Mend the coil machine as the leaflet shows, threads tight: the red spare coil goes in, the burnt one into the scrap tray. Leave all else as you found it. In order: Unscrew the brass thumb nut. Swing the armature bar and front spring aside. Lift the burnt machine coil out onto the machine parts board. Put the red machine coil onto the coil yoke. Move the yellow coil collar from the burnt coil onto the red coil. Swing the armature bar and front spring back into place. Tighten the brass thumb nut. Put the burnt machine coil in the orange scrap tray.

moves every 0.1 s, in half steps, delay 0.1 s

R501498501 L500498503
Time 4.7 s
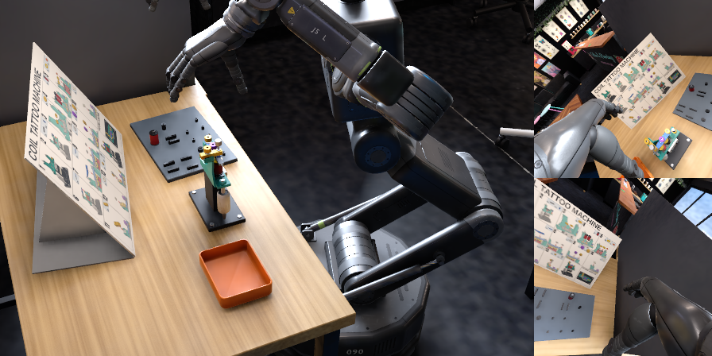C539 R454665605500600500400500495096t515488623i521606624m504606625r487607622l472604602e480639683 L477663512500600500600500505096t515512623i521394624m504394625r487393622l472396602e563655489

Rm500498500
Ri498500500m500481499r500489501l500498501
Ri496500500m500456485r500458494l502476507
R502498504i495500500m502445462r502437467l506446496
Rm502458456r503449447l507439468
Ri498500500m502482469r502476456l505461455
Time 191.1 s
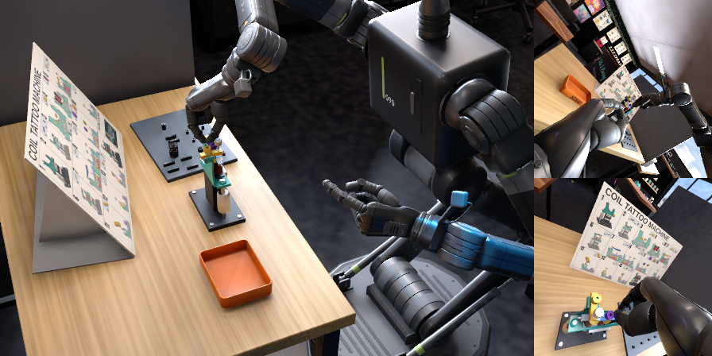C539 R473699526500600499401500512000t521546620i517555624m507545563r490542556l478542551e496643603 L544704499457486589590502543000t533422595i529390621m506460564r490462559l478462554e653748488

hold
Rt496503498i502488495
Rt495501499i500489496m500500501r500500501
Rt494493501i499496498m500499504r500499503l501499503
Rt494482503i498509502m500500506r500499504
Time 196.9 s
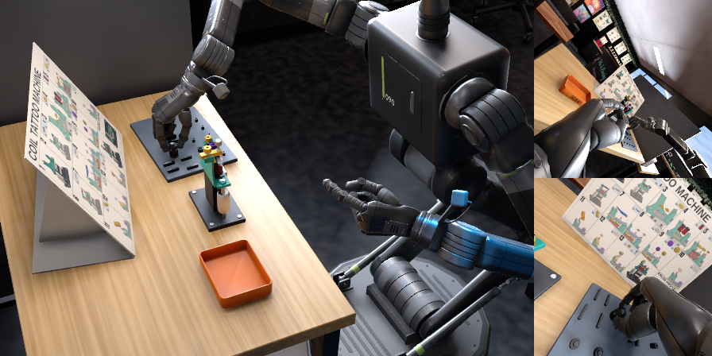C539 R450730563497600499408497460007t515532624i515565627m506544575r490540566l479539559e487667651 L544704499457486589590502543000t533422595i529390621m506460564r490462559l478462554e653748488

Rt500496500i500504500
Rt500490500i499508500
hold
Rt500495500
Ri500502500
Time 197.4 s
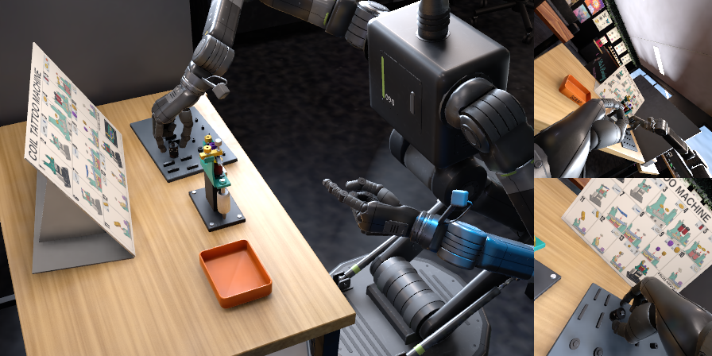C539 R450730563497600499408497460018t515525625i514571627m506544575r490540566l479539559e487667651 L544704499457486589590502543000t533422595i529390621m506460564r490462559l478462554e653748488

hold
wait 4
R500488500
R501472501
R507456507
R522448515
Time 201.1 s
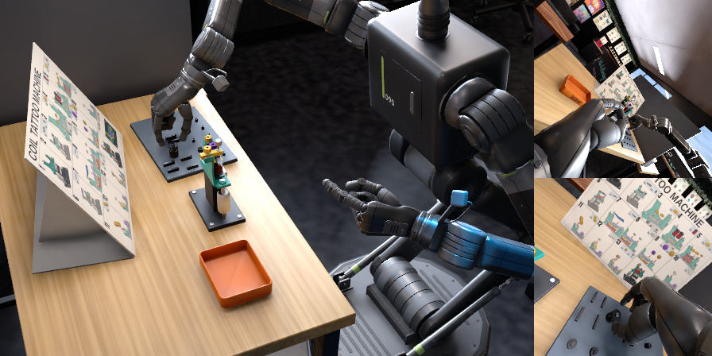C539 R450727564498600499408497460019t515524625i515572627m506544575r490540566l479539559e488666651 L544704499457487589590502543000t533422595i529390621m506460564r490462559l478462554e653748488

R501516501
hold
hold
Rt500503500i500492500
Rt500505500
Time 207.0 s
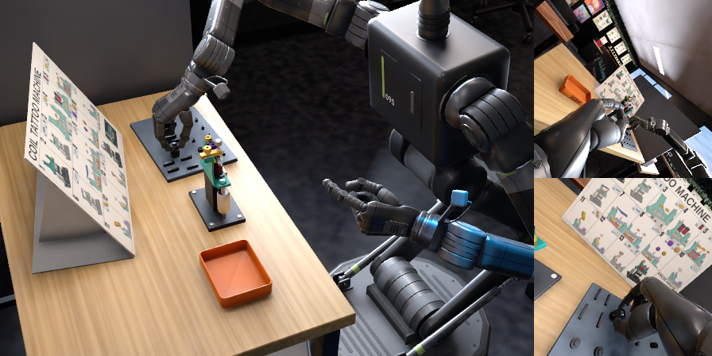C539 R450730564497600499408497460007t515530624i516560625m507544572r490540564l479539557e487668651 L544704499457486589590502543000t533422595i529390621m506460564r490462559l478462554e653748488

R500498500m500500497l500500498
Rm500500497r500500497l500500498
Rm500500497r500500497l500500498
R501486501
R501462501m500500497r500501497l500501498e507480504
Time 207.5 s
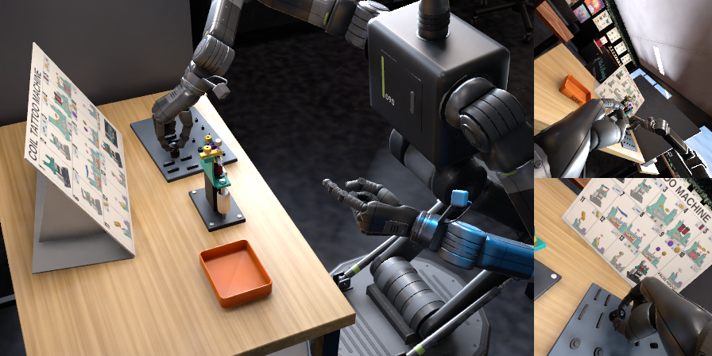C539 R450730563497600499408497460007t515531624i515560625m507544567r491540559l479540554e487668651 L544704499457486589590502543000t533422595i529390621m506460564r490462559l478462554e653748488

R500430500e512466505
R500402500500498500500m500500497l500501498e516456506
R501384501500496500500m500501498r499501499e517456505
R501374501e519454503
R503374500500496500500e517456496
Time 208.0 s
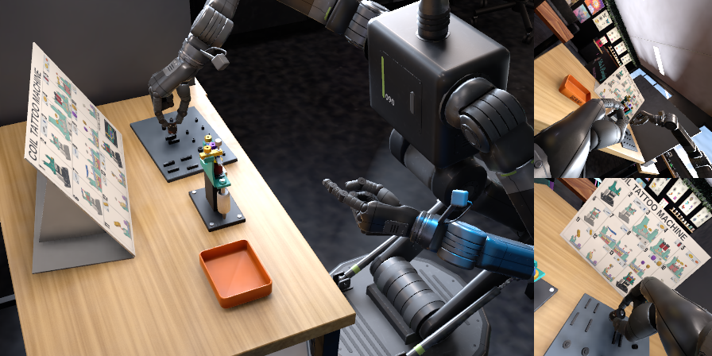C539 R450708564497600499409497459007t515531624i515560625m507545563r490541557l478541552e491658652 L544704499458486590590502543000t533422595i529390621m506460564r490462559l478462554e653748488

R503374497r500502499l500501499e517454491
R508380483500496500500e513456480
R515388463500494500500e509452457
R527408435500492500500e506454437
R534432412500490500500e504456422
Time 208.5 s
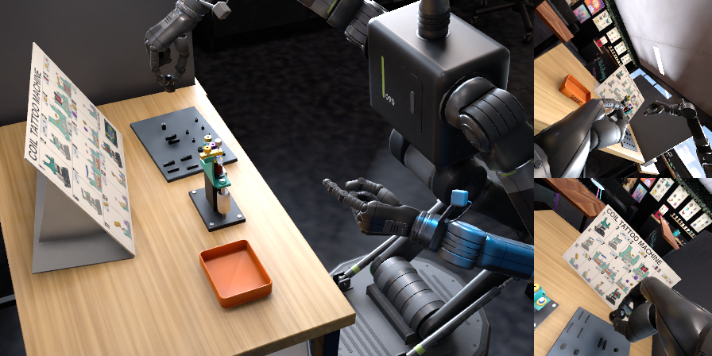C539 R452683559497600499410497456007t515531624i515560625m507545563r490543556l478542551e493650648 L544704499457486589590502543000t533422595i529390621m506460564r490462559l478462554e653748488

R542462395500488500500e500466411
R544482386500488500500e500474405
R544496386500490500500e501484404
R544500386499490501500e505488402
R547498386499490501500e511490399
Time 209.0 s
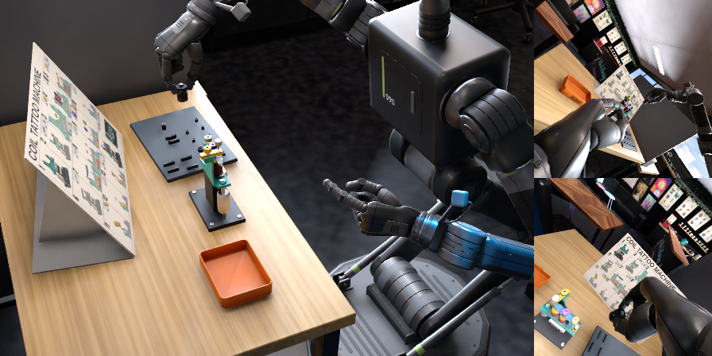C539 R462676534498600499415498448007t515531624i515560625m507545563r490543556l478542551e494642627 L544704499457486589590502543000t533422595i529390621m506460564r490462559l478462554e653748488

R547498386497490500500e515494397
R547498386499490499500e521498394
R546500388500490500500
R545498389499490501500
R545498389499490501500
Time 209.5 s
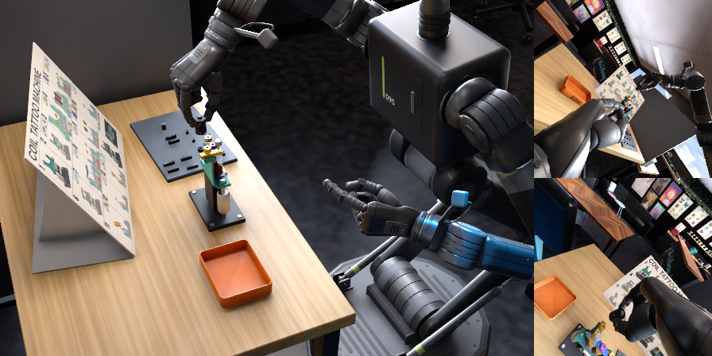C539 R474676503498600499420498440007t515531624i515560625m507545563r490543556l478542551e500642597 L544704499457486589590502543000t533422595i529390621m506460564r490462559l478462554e653747488

R543506390499490501500
R543522393499490501500
R540550406497490500500
R532576426497492500500e513562433
R521600454499494501500e490570464
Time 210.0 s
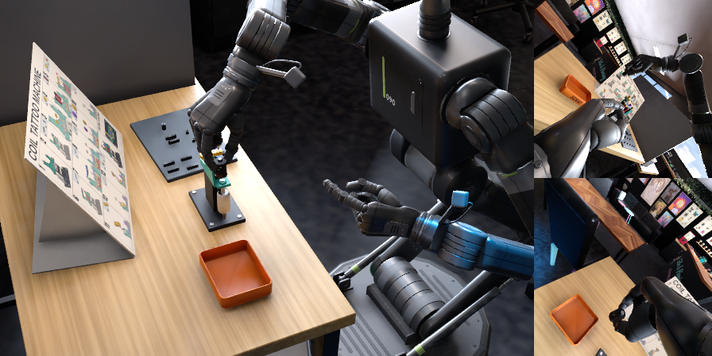C539 R483683481498600498425497434007t515531624i515560625m507545563r490543556l478542551e508648578 L544704499457486589590502543000t533422595i529390621m506460564r490462559l478462554e653747488

R509614478
R503616494500496500500e467572500
R501612501e468574503
R501594501499498499500e473570503
R501568501e483554501
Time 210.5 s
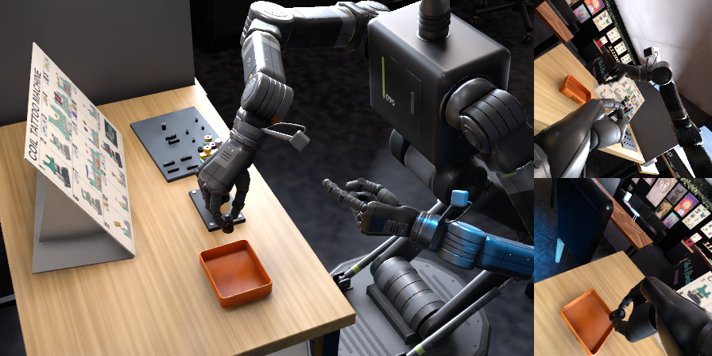C539 R485709476498600498427497432007t515531624i515560625m507545563r490543556l478542551e502665573 L544704499457487589590502543000t533422595i529390621m506460564r490462559l478462554e653747488

R500538503
R502516504499498501500
hold
hold
hold
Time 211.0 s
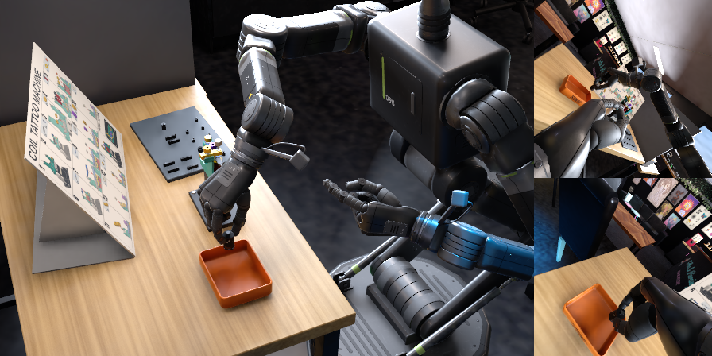C539 R485717476498600498427497432007t515531624i515560625m507545563r490543556l478542551e499672574 L544704499457486589590502543000t533422595i529390621m506460564r490462559l478462554e653748488

hold
hold
Rt502509498i501493498
R502496504
hold
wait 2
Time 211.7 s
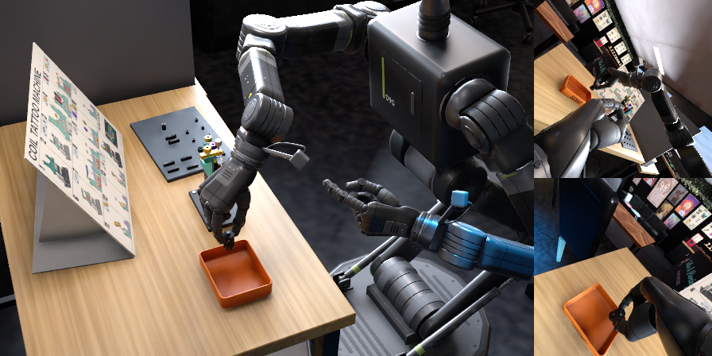C539 R485717476498600498427497432007t516531624i515561626m507545563r490543556l478542551e499672574 L544704499457486589590502543000t533422595i529390621m506460564r490462559l478462554e653748488

R503518503
R504538504
R504554504
R503550503
R503542503e497534497
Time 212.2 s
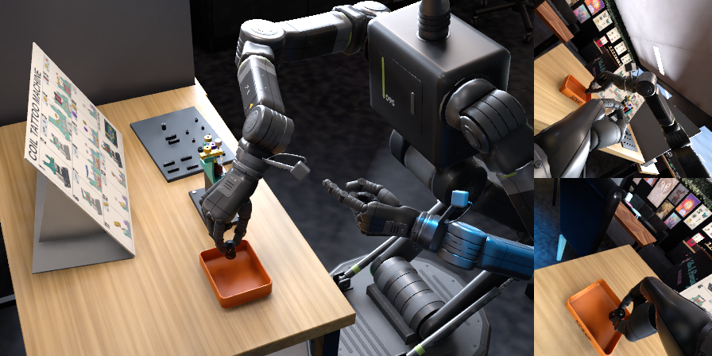C539 R486724476498600498427497432007t516531624i515561626m507545563r490543556l478542551e499675574 L544704499457486589590502543000t533422595i529390621m506460564r490462559l478462554e653748488

R503530503e498532496
R502522504e498526496
R500518503t500506498i501494498
R500510503t500502500i500498500
Rt500499500i500501500
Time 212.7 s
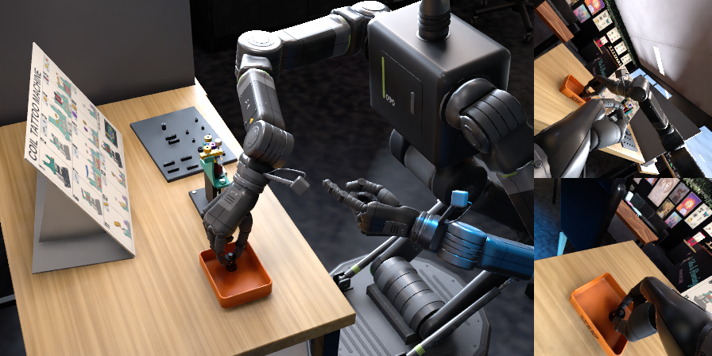C539 R486732476498600498427497431007t516531624i515561626m507545563r490543556l478542551e498682574 L544704499457486589590502543000t533422595i529390621m506460564r490462559l478462554e653748488

Rt500499500i500501500
Rt500498500i500502500
Rt500498500
Rt500495500i500506500m500500502r500499501l500499501
Rt500496500m500501504r500499502
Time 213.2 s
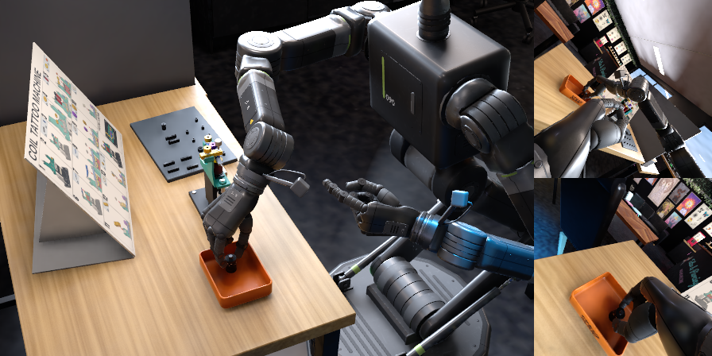C539 R486732476498600498427497431012t516528624i515565626m507545563r490543556l478542551e498682574 L544704499457486589590502543000t533422595i529390621m506460564r490462559l478462554e653748488

Rt500498500m500499506r500498506l501498505
Rt499500500m500499503r500499504l501499504
Rm499498505r500499507l501498504
Rm499499505l500499504
Ri500499499m500500505r500499504l500500504
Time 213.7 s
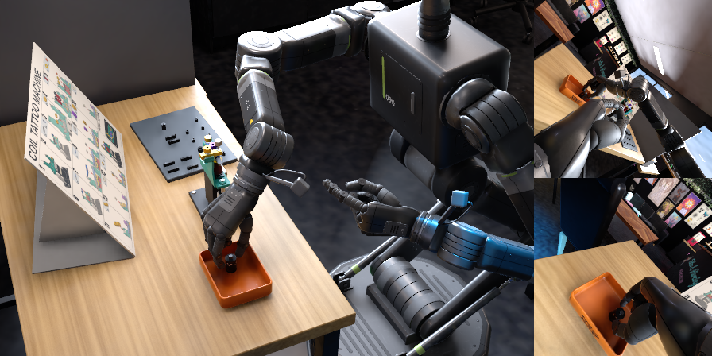C539 R486732476498600498427497432016t515525624i515569626m506543570r490541563l479539556e498682574 L544704499457486589590502543000t533422595i529390621m506460564r490462559l478462554e653748488

Rm500500502
Rm500500501
Rm500500501
R501484501t500499500i500501500
R500460503
R500428503
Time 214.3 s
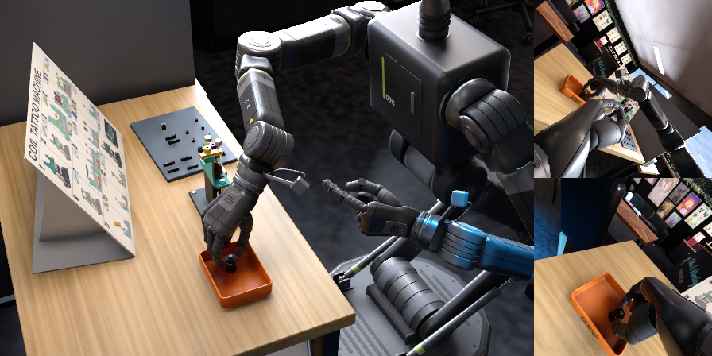C539 R486729476498600497427497432016t515525624i516569625m506543574r490540566l478539559e498681574 L544704499457486589590502543000t533422595i529390621m506460564r490462559l478462554e653748488

R503398506
R509380511t500493500i499506500e511436497
R521374522t500488500i499512500e509430508
R533380535t500483500i499516500e505424521
R546388547t500484500i500516500e506418532 Le500500500
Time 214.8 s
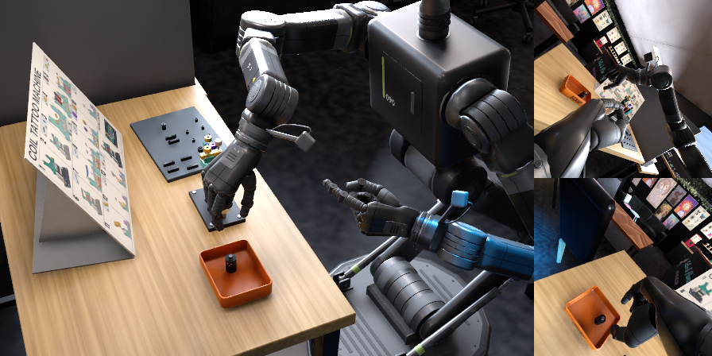C539 R488706478498600497427496432029t515517624i515577625m506543574r490540566l478539559e499670575 L544704499458486589590502543000t533422595i529390621m506460564r490462559l478462554e653748488

R552394556e505420539
R558398561e512414541
R559402560501500499500e517418540
R555406558e520426537
R548420549e517448529
